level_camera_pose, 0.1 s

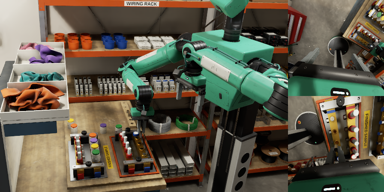R 38 884 1456, 0 100 -1, -97 0 -23, 13. L 208 574 1171, 0 100 0, -56 0 83, 110. Base. Camera 1039, 3 43 90, 100 -6 0
R510721614500600499403500477013 L552644543500600500444500583110 B500500500

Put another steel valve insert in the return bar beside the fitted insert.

R511723604500600499403500477000
